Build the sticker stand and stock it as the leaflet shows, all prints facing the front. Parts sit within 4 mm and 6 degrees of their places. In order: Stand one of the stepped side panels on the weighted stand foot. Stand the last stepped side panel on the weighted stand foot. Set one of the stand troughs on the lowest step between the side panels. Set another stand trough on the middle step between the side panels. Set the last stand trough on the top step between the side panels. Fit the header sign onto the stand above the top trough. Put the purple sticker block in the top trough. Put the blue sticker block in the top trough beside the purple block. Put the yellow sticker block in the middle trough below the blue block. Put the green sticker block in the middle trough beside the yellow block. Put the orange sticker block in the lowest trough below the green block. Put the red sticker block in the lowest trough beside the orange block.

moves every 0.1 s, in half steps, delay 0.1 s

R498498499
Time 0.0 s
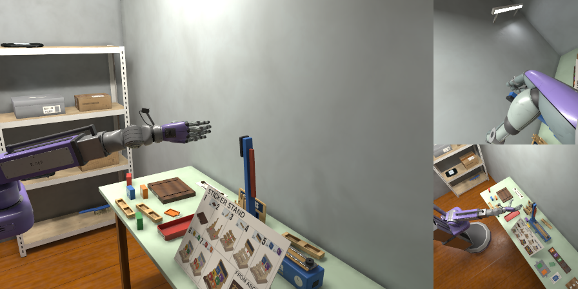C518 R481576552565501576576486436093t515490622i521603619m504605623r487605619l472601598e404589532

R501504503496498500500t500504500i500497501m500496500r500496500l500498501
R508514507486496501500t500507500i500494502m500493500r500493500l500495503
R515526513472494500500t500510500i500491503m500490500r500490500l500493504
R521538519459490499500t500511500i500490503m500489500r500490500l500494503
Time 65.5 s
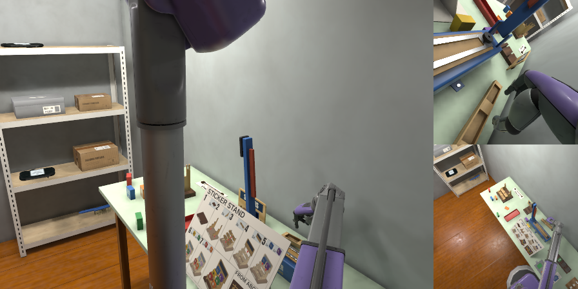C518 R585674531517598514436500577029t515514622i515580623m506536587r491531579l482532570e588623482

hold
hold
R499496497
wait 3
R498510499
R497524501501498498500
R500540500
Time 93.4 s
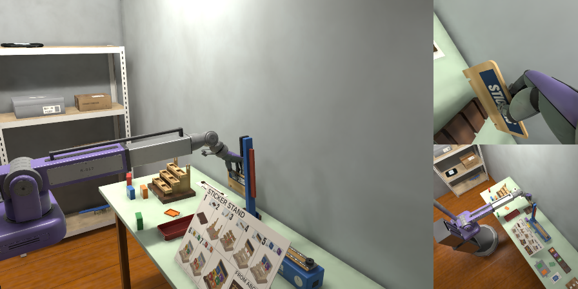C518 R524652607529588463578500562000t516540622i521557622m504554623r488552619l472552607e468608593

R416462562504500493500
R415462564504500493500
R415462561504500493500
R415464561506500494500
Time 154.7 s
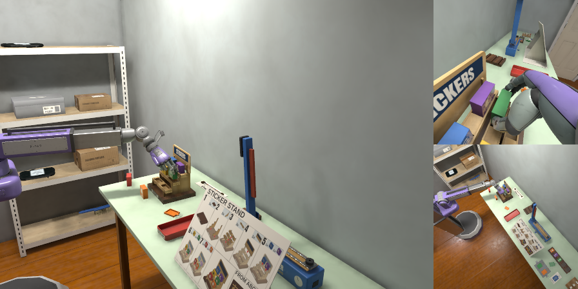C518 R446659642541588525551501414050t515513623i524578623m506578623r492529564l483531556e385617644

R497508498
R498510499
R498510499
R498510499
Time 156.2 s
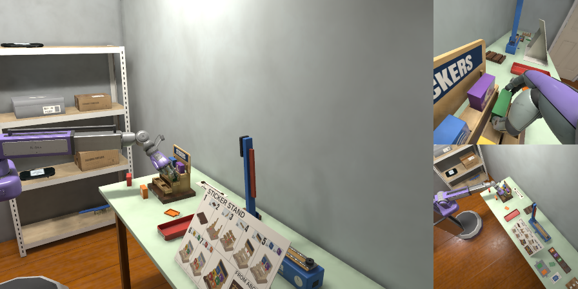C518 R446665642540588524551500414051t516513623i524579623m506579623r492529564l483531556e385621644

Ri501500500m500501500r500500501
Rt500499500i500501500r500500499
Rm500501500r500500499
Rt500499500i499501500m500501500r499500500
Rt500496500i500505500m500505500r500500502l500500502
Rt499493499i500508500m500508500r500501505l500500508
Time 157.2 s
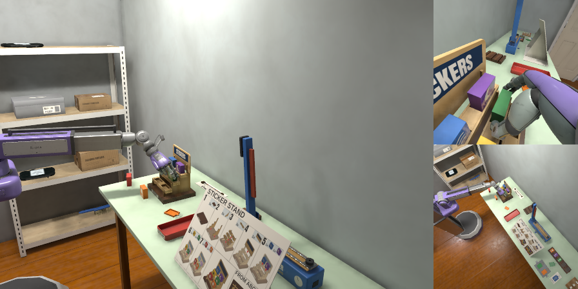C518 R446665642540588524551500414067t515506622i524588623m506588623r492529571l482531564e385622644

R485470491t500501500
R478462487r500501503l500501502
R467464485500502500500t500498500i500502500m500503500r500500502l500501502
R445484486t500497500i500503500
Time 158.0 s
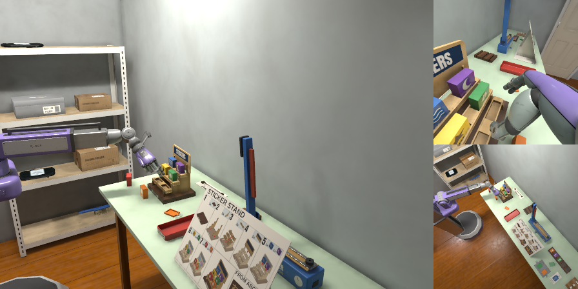C518 R427660637541588523549500413072t515504622i524591623m506591623r492531578l482532570e368617640

R407530489
R414530488500502500500
R425530490499504502500
R449528495
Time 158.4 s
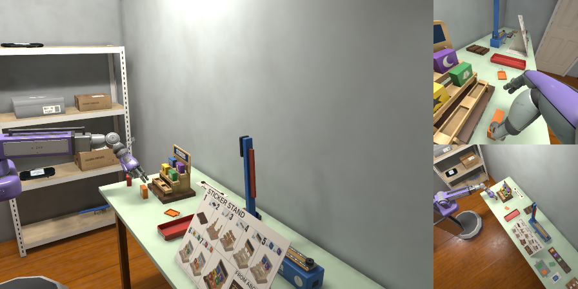C518 R406668634542588521546499411072t515504622i524591623m506591623r492532578l482532570e346624637

R475524499
R491514499
hold
hold
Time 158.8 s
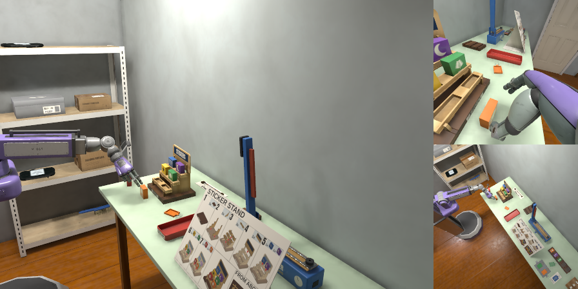C518 R403671634542588521546499411072t515504622i524591623m506591623r492532578l482532570e343626637

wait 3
R500500500
hold
hold
R503500499
R506510501
R511522504503498499500
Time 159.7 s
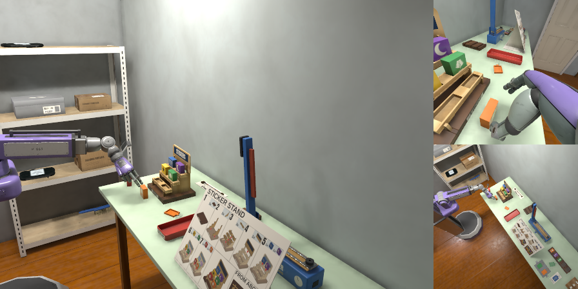C518 R403672635542589521546499411072t515504622i524591623m506591623r492532578l482532570e343626638

R516534508
R521542508t500501500i500498500m500499500
R521540508t500505500i500495500m500496499
R516534508i500494500
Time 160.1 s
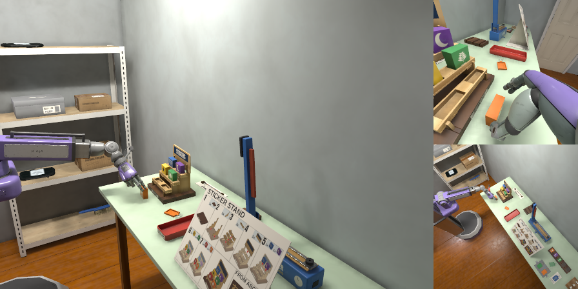C518 R408680637542588522547500412069t515505622i524589623m506590623r492532578l482532570e348634639

R510526506i500493500m500495500
R507518504t500503500i500493500m500495500
R505508503i500493500m500495500
Rt500502500i500494500m500495500
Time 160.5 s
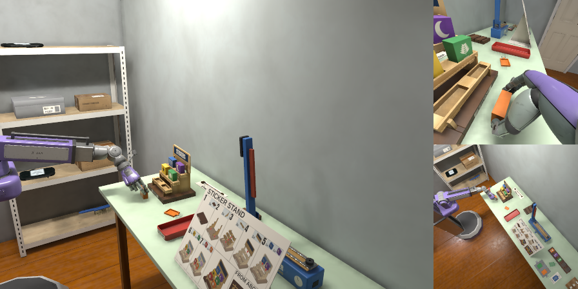C518 R409685638542588522547500412058t515509622i524581623m506584623r492532578l482532570e350637640

Rt500503500i500494500m500495500
Rt500499500i500500501m500495500
Rm500495500
R499500497t500501500i500499500m500501500
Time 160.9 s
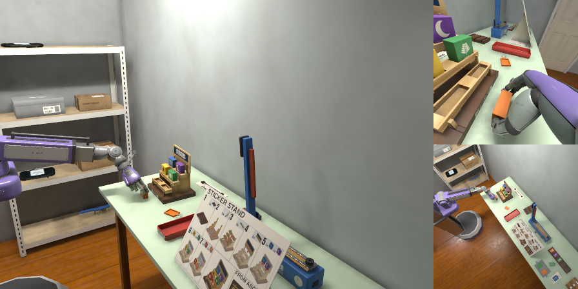C518 R410685638542588522547500412054t515510622i524579623m506579623r492532578l482532570e350638640

Rt501515498i499493499m500496499r500499498l501500499
Rt501526495i499488498m500491498r500499496l501500497
Rt502533492i498483497m499485496l502499496
Rt502530493m499484496r500499496l502499496
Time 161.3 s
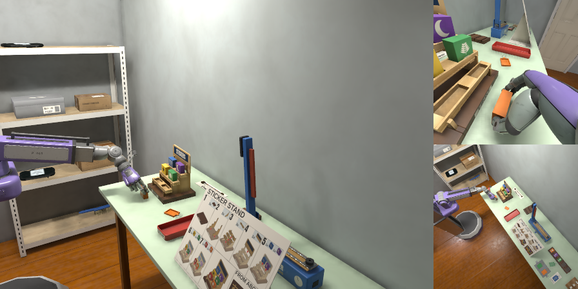C518 R410685638542588522547500412051t515513622i524579623m506579623r492531576l482532568e350638640

R500496500t502530492i498481497m499483495r500499496l502500496
R500482500m500483496r500499496l501500496
R505466499t502531492m500484496r500499496l501499496
R526448495500498500500r500499496l501499496
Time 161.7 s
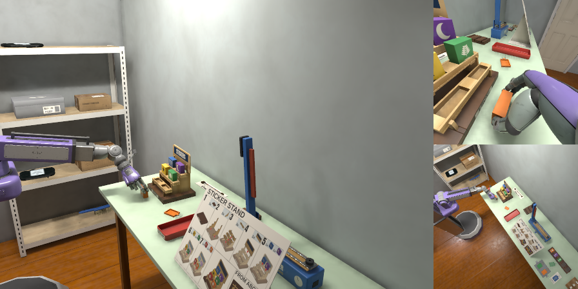C518 R410683638542588522547500412050t515513622i523578623m506578623r492530572l483531563e350637640

R549436492r500499496l501500496
R567430489499498502500t501531491i499482498r500499496
R576436490499496502500r500499496
R580456494
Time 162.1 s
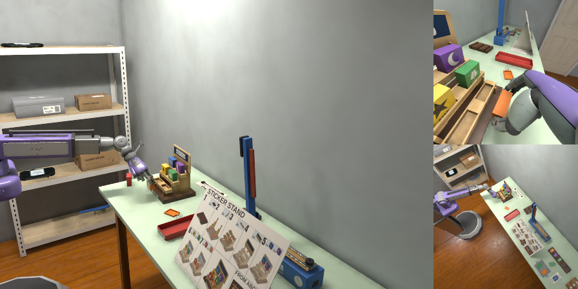C518 R421670636540589523548501412050t515513623i523578623m506578623r492528567l484531558e359626639

R580478499501498498500r500500497l500500499
R563498500
R539508500
R516508500
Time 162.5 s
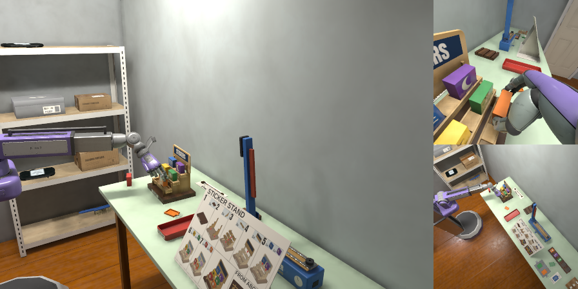C518 R436666636540589523549501413050t514513623i524578623m506578623r492528565l483531557e374622639

Rr500501498
R498498499
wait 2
R498502499500498500500
R499508497
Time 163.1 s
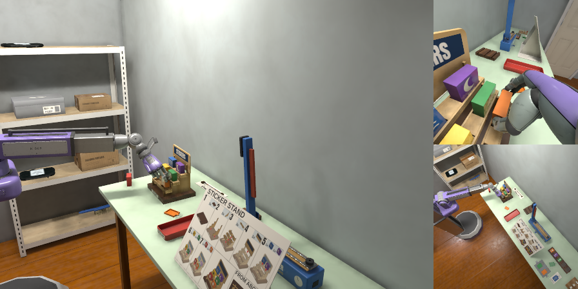C518 R437667637540589523549501413050t514513623i524578623m506578623r492529564l483531556e377623640

R499510497
R498508499
R498508499
R498510499
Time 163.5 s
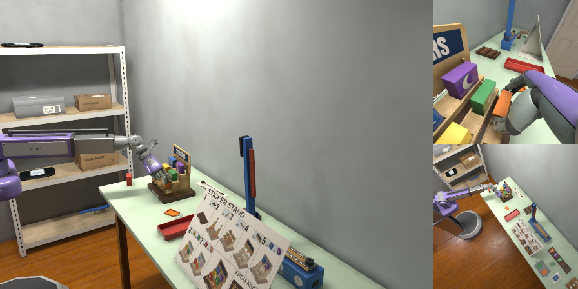C518 R437669636540589524550501413050t514513623i524578623m506578623r492529564l483531556e377625639

R498510499
R498510499
R498510499
R498506499
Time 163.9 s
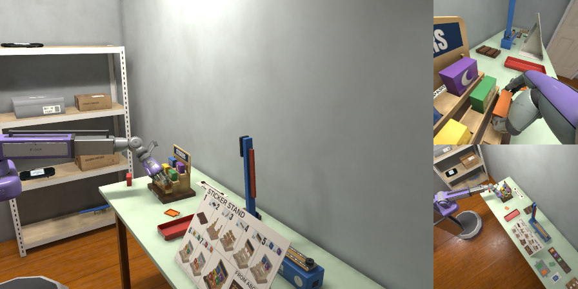C518 R437672636540589524550501413050t514513623i524578623m506578623r492529564l483531556e376627639

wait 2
Rt502521496i499488499m500489498
Rt500505500i500497500m500497500r500500499
R501498498t500499500i500501500m500501500r500499500
Rr499500500
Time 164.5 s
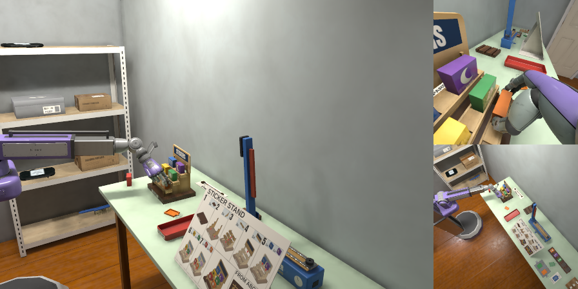C518 R437673636540589524550501413053t515511623i524579623m506579623r493529565l483531556e377628639

Rt500500499i500501500m500501500r500501500
R498498499t500499500i500501500m500501500r500501500
Rt500497500i500504500m500504500
Rt500494500i500507500m500507500r500500503l500499504
Ri500507500r499501505l499500508
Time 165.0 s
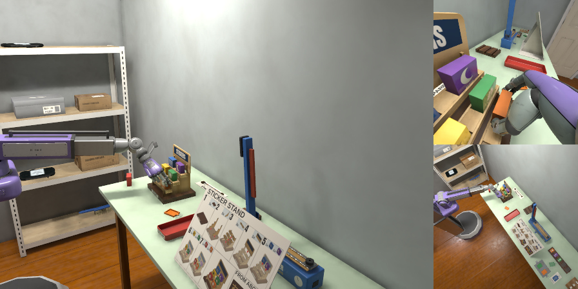C518 R437673636540589524550501413061t515508623i524584623m506584623r493529566l483530557e377628639

Rt500498500r499501506l499500506
R498496499l499502509
R491484495r500501503
R484468492t500499500i500502500m500502500r500501503
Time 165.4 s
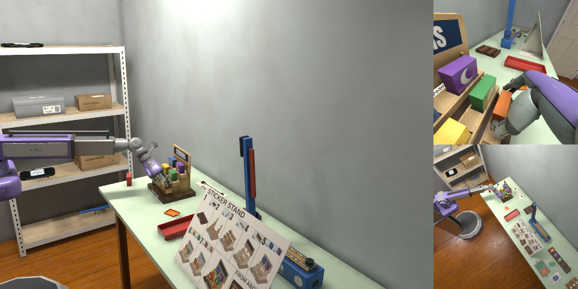C518 R437672636540589524550501413067t515506622i524588623m507588623r492530573l482531566e376627639

R470456491t500498500i500503500m500504500r500501503l501501504
R459452499500502500500r499501503
R438464519501506498500
R420484541501510498500r500500501l500501501
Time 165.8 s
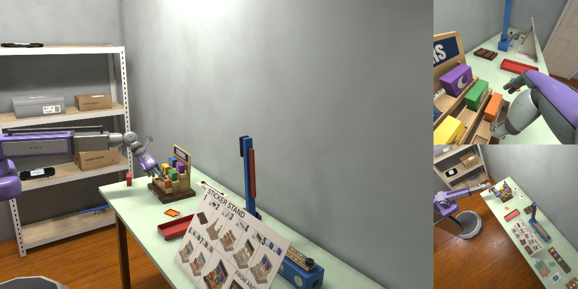C518 R428663637541588523548501413072t515504623i524591623m507591623r491532577l482532570e367620640

R410496553500514500500r500499501
R408500557500514500500
R409504560500514500500
R409506560499514502500
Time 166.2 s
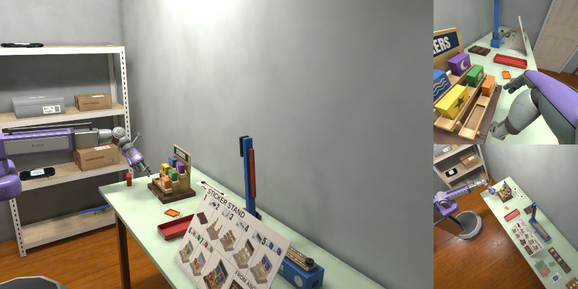C518 R409663648544588519539500408072t515504622i524591623m507591623r491531578l481532570e351620651

R410508561499514502500
R410510561500514500500
R409512562500514500500
R410514561501514503500
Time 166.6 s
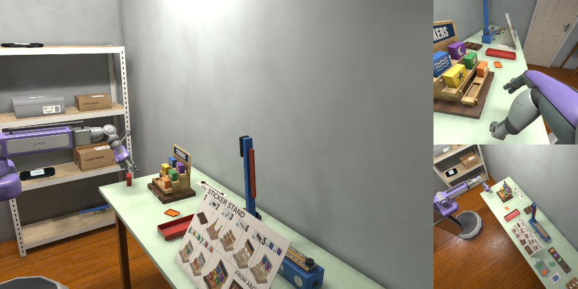C518 R392664659546588514531499405072t515504622i524591623m507591623r491531578l481532570e339621661

R417516560501512503500
R428518555502512501500
R453522540
R479524523499504502500
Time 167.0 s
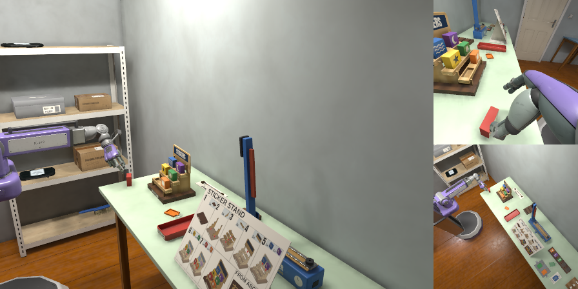C518 R375669672547588510522500402072t515504622i524591623m507591623r491531578l481532570e325625675

R495518509
hold
R501500498502500501500
hold
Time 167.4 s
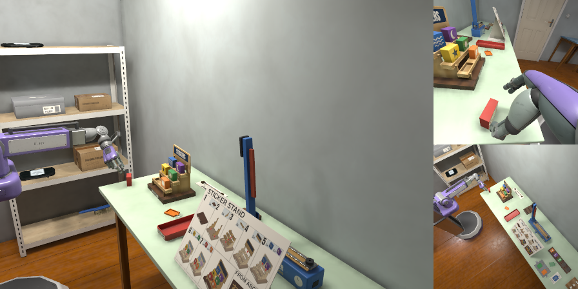C518 R374671673546588509521499402072t515504622i524591623m507591623r491531578l481532570e325627677

R501500498
R504510500
R512522500
R520536502
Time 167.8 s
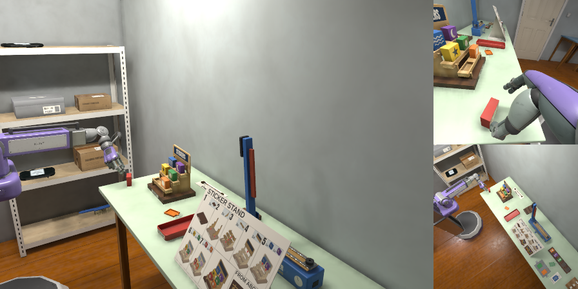C518 R376673673546588510521500402072t515504622i524591623m507591623r491531578l481532570e326628677

R524544503502500501500t500501500i500498501m500499500
R522540502t500505500i500495501m500495500
R518534501
R512524503m500495500
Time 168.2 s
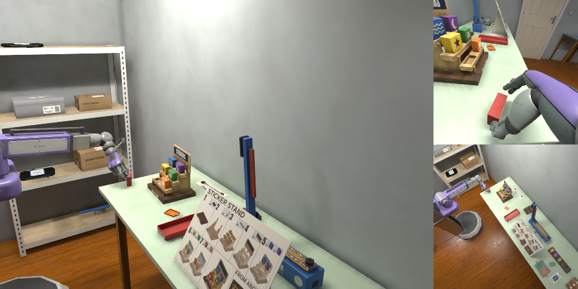C518 R380682674546588510521500402065t515507622i524587623m506588623r491531578l481532570e330635678

R509518501m500495500
R505510499t500502500m500495500
Ri500504500m500495500
Rt500503499m500494499
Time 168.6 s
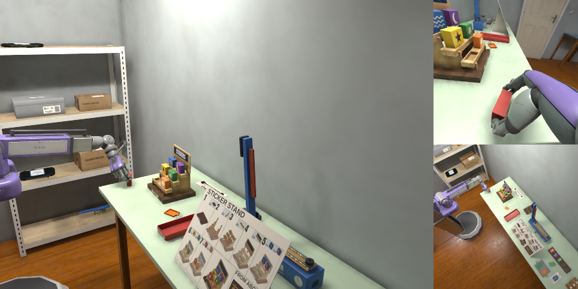C518 R382685675546588510521500402060t515510623i524586623m506583623r491531578l481532570e332638679

Rt500503500m500495500
Rt500504500i500502500m500495500
Rt501510499i499496501m500495499r500500498l501500499
Rt502522496i499489501m500490497r500499496l501499497
Rt502531492i499484501m499485495l502499496
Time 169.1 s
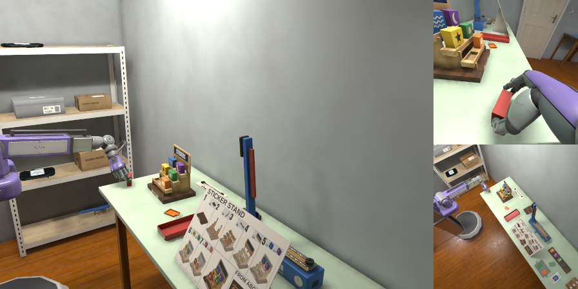C518 R381685675546588510521500402058t515511622i524590623m506579623r491531578l481532570e332638679

Rt501527493m499483495r500499496l502499496
Rt501527493i499490500m499480495r500499496l502500496
R500496500r500499496l501500496
R501484498r500499496l501499496
